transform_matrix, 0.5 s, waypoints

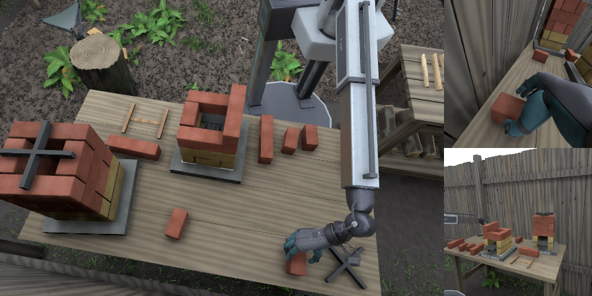R 827 -346 74, 39 -16 -91, -36 -93 1, 60, tips 15 10 122, 21 85 123, 4 85 123, -13 87 120, -28 87 105. Base. Camera 825 -642 990, -42 12 -90, 19 98 4
matrix: 0.848 -0.359 0.390 0.827 -0.322 -0.933 -0.158 -0.346 0.421 0.008 -0.907 0.074; gripper: 0.060; thumb: 0.015 0.010 0.122; index: 0.021 0.085 0.123; middle: 0.004 0.085 0.123; ring: -0.013 0.087 0.120; little: -0.028 0.087 0.105
base: 0.000 0.000 0.000

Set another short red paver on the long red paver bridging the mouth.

matrix: 0.849 -0.359 0.389 0.826 -0.327 -0.933 -0.150 -0.346 0.416 0.000 -0.909 0.048; gripper: 0.046; thumb: 0.015 0.015 0.122; index: 0.021 0.075 0.123; middle: 0.004 0.075 0.123; ring: -0.012 0.080 0.120; little: -0.028 0.084 0.106
